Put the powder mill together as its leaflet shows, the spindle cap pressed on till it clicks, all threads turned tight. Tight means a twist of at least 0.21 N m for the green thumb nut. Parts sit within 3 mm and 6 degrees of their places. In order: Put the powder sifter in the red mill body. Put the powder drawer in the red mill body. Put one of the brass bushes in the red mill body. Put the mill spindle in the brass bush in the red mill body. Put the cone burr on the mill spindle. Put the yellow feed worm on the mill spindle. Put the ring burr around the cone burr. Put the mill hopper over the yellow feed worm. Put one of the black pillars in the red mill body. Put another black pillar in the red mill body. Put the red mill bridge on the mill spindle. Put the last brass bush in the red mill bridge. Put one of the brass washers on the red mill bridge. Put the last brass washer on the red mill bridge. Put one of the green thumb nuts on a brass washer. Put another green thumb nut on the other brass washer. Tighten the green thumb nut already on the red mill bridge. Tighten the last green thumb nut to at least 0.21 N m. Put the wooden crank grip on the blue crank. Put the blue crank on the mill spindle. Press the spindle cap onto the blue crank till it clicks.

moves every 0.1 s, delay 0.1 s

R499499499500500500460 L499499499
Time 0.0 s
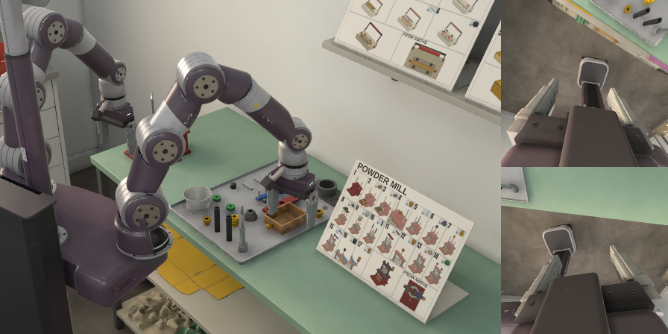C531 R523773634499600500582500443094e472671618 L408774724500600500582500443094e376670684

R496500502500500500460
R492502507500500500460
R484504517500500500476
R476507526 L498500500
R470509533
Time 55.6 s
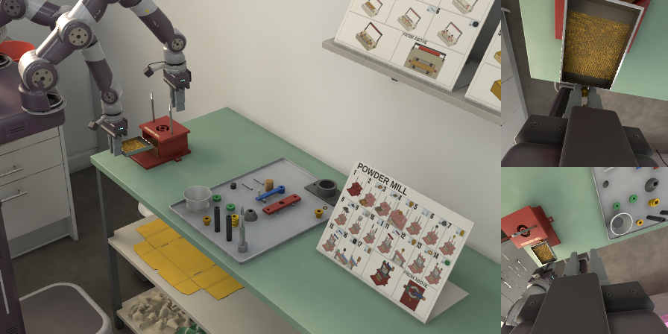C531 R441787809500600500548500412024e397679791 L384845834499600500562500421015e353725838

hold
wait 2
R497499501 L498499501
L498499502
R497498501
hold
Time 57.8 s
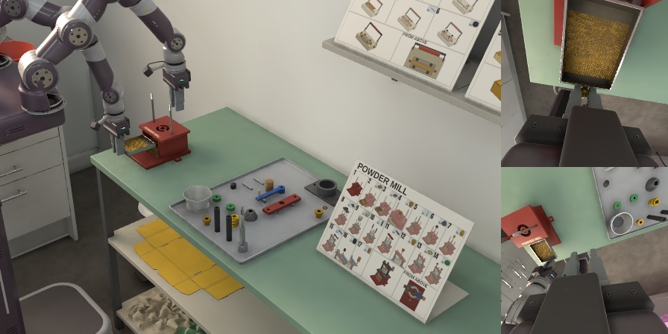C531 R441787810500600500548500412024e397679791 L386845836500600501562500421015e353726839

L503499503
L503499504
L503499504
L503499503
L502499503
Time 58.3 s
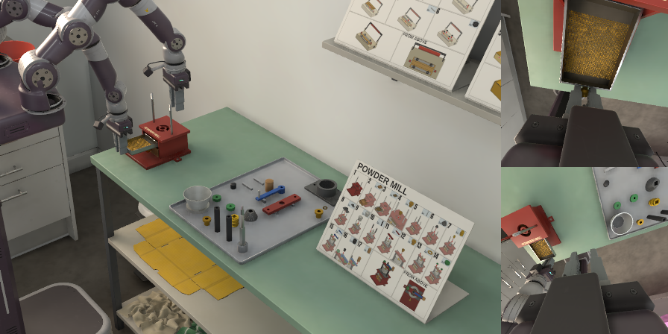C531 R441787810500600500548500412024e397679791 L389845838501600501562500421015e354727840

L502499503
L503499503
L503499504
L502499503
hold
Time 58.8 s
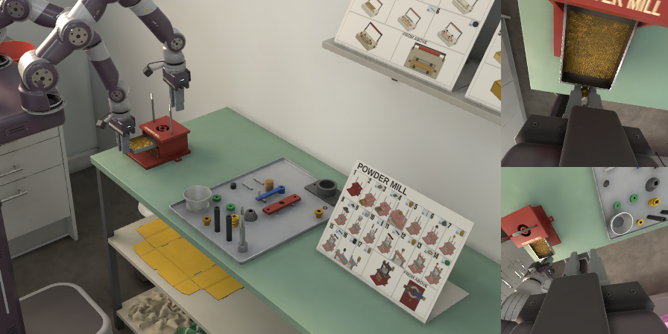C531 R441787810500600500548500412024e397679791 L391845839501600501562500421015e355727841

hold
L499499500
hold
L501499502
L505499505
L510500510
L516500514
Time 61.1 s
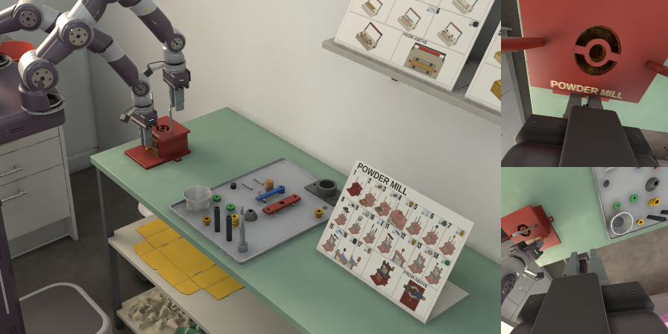C531 R441787810500600500548500412024e397679791 L409846854502600501562500422015e359738850

L499499500
hold
hold
hold
hold
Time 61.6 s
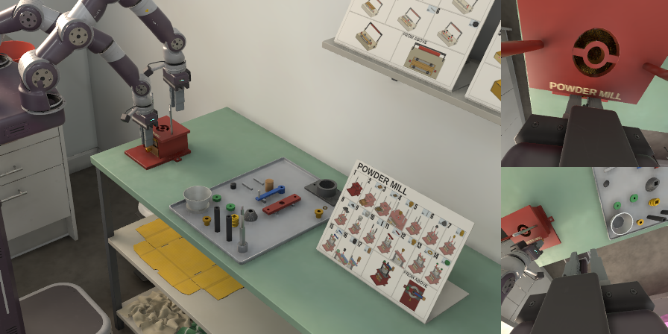C531 R441787810500600500548500412024e397679791 L409846854502600501562500422015e360738850

hold
L498499501500500500510
L498500501500500500509
hold
L499499500
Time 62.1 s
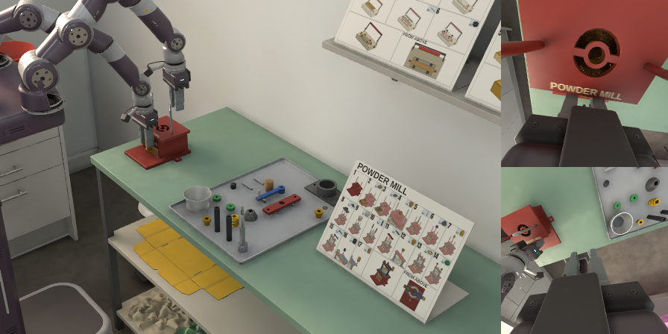C531 R441787810500600500548500412024e397679791 L409846854502600501562500422025e360738850

L499498500
L496493498
L493487496
L487477496500501500500
L483468500500503500500
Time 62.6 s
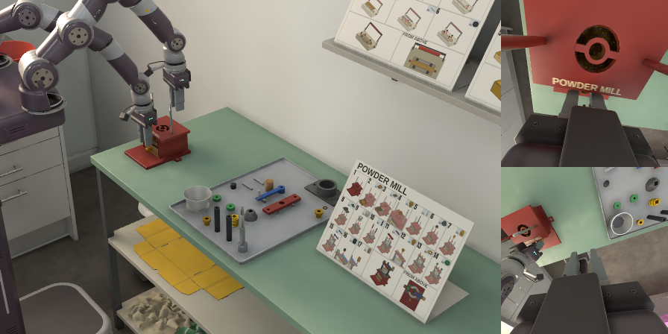C531 R441787810500600500548500412024e397679791 L408844853502600501562500422024e359735850

L480462511500506500500
L478460522500508501500
L478460528500509501500
L478461528500510502500
L478460529500510502500
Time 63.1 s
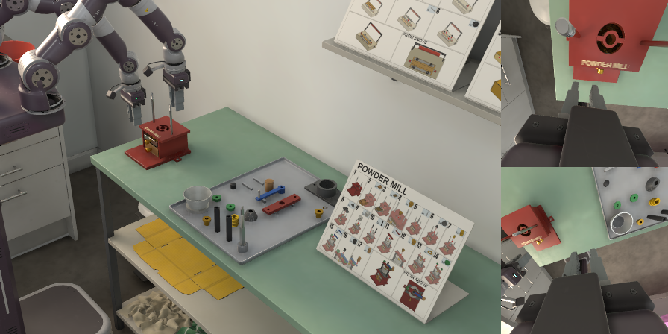C531 R441787810500600500548500412024e397679791 L397823862503600501552500414024e350710856

L478461528500510502500
L478460528500510501500
L478461528500509501500
L478461528500509502500
L479462528500509502500
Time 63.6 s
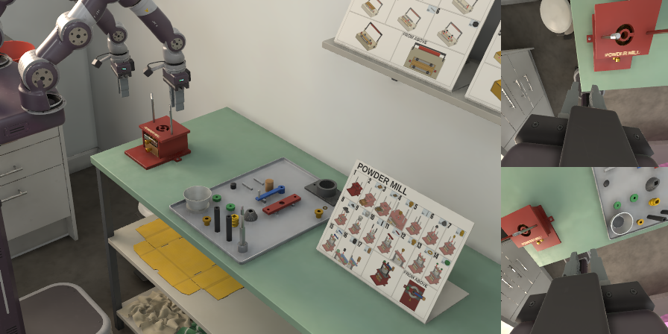C531 R441787810500600500548500412024e397679791 L387802877502600501536500407024e338693862

L482467524500508501500
L484473520500507501500
L488480514500505501500
L493487509500503501500
L496493504
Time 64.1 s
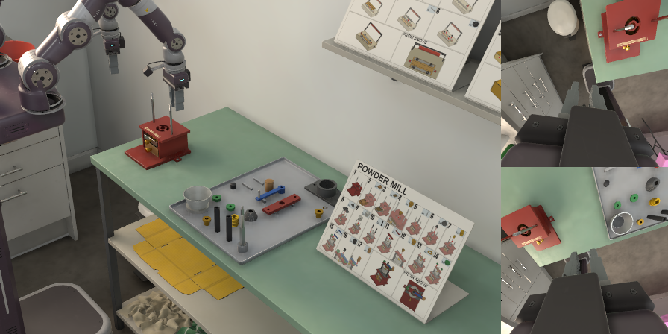C531 R441787810500600500548500412024e397679791 L379788887501600500524500403024e330685865

hold
hold
hold
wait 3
L498500499
hold
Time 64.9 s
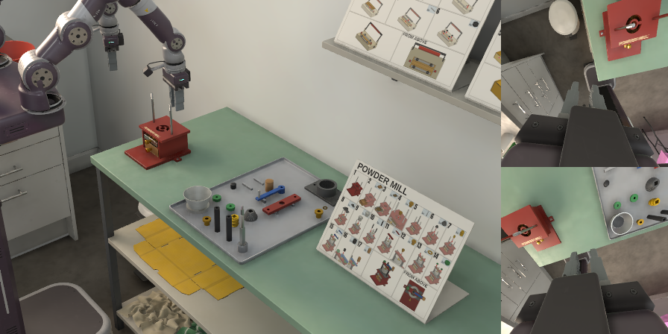C531 R441787810500600500548500412024e397679791 L379787888500600500523500403024e330685865

hold
L499499500
hold
B501494497
B503485491
B506474484
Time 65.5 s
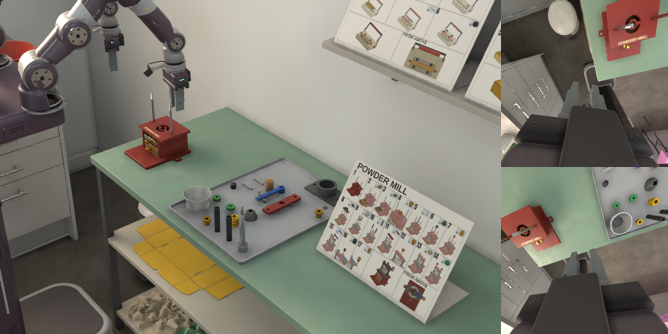C531 R442787807501600500547499412024e399679789 L381787886501600500522500402024e333685863

B508463477
B509454471
B510446467
B511440464
B512437461
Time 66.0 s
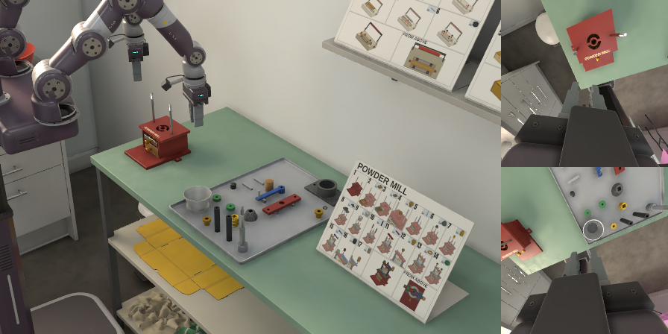C531 R462787774500600500537500407024e416679761 L410788860500600500511500401024e359685842

B512436460
B512435460
B511436461
B511440463
B510447467
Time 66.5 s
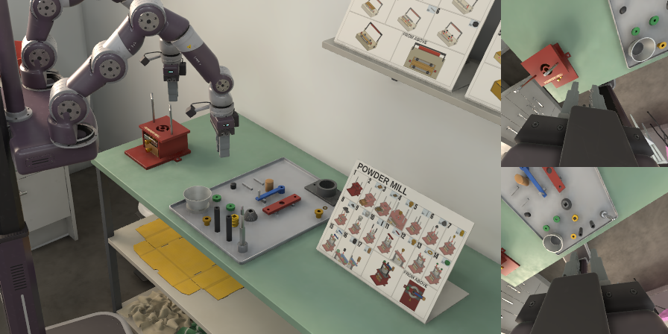C531 R481787732500600500525500403024e432679729 L440788824500600500498500400024e385685817

B509453471
B507462477
B506473484
B504483489
hold
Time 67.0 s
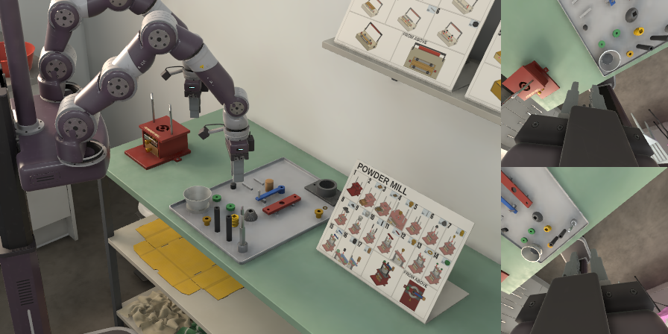C531 R490787702500600500516500401024e442678700 L458787796500600501489501401024e404685792

hold
hold
hold
hold
R500500498 L501504494500500500520
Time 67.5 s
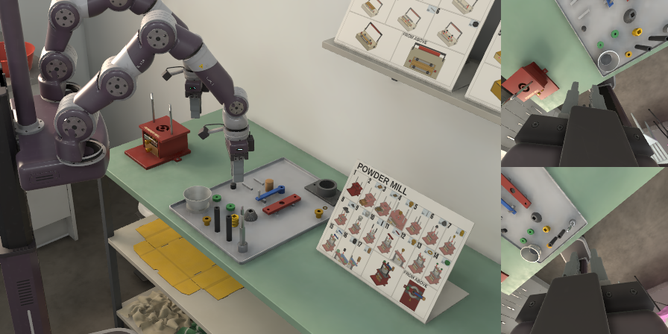C531 R490787703500600500516500401024e442679700 L458787797500600500489500401024e405685792

L501511490
L502520484
L503528478
L504534472
L505538468
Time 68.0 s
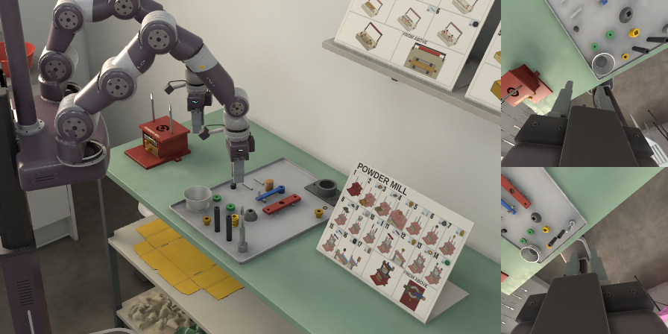C531 R490787702500600500516500401024e442679700 L459798789500600500489500401044e409690789

L506539467
L506539467500500499500
L506539468
L506539468
L506538468
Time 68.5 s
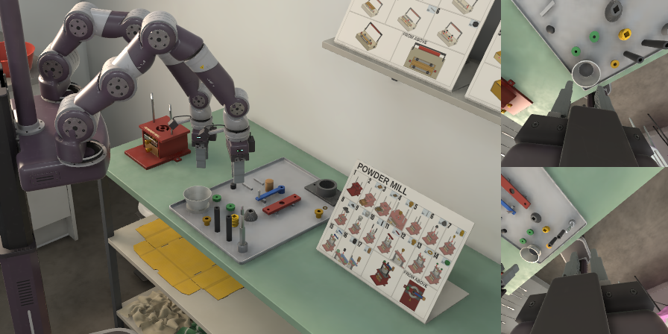C531 R490787702500600500516500401024e442679700 L463821769500600501489501401044e420709777

L505539467
L506539467
L506538469
L505533473
L504527478
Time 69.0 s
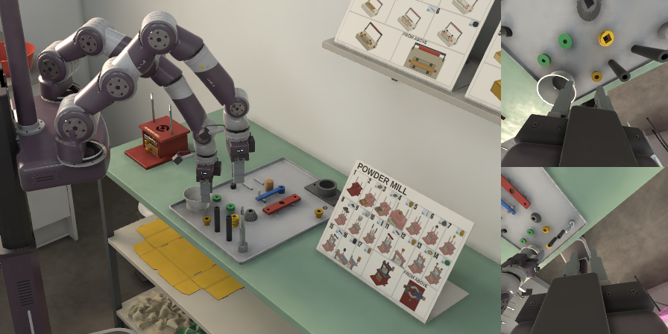C531 R490787702500600500516500401024e442679700 L466841753499600501489501401044e425729766

L503518485
L501511491
L500504496
L500501498500500500500
hold
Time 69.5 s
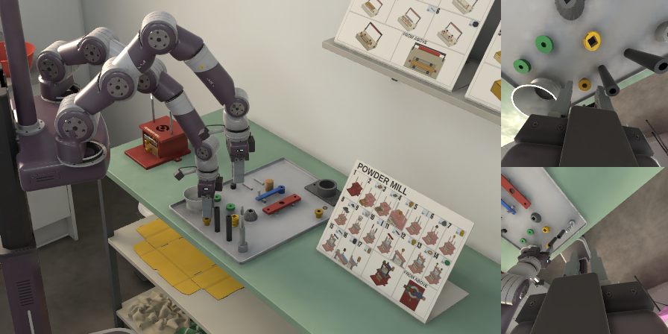C531 R490787702500600500516500401024e442679700 L467847748500600501490501401044e425736763

hold
hold
L497503501
L495507500
L495512500
L496515500
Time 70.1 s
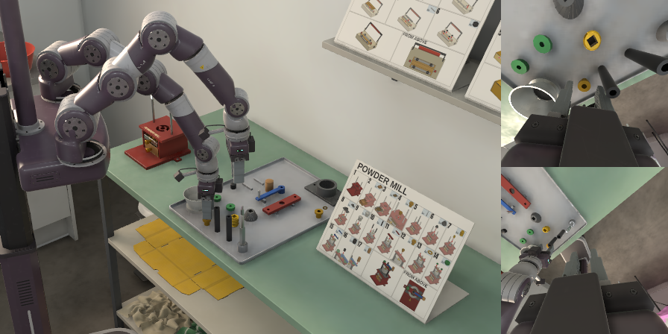C531 R490787702500600500516500401024e442679700 L467849748500600501489501401044e425738763

L497512500
L498508500
hold
L499500501500501499460
L499499501500501499460
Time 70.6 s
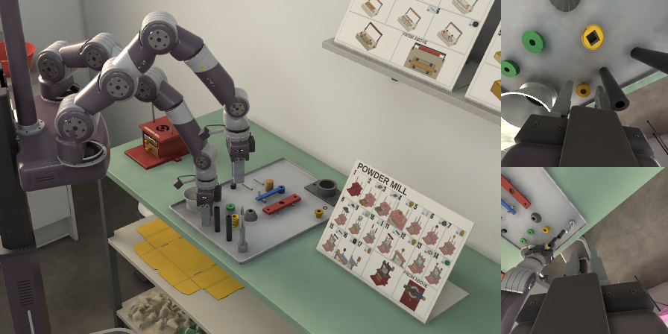C531 R490787702500600500516500401024e442679700 L466855747500600501489501401044e425743762

L499499501500500500468
hold
L499498500
L499492500
R499500501500500500503 L499484501
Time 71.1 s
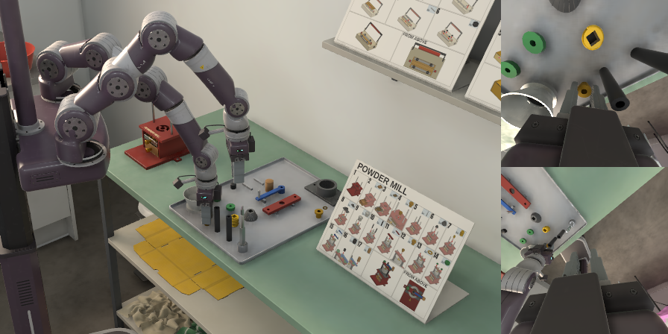C531 R490787702500600500516500401024e442679700 L466854748500600501489501401026e425743762

R499504503 L499473507500504500500
R499510507 L498465515500508500500
R500521513 L498459524500514500500
R501530517 L498458531500519501500
R502537520 L498459535500521501500
